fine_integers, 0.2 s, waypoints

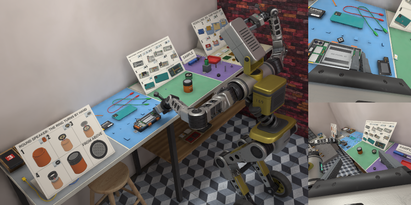R 325 -287 365, 47 82 -34, 87 -50 0, 110. L 424 443 55, 78 8 -62, 9 -100 -1, 6. Base. Camera -895 1369 1125, 69 -49 -53, -64 -76 -13
32526,-28661,36469,-18903,-10916,-13329,11000,42442,44291,5480,-27859,-1245,-13452,603,0,0,0

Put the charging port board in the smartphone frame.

32523,-28654,36496,-18902,-10917,-13328,11000,42442,44290,4980,-27863,-1254,-13450,34,0,4,-2
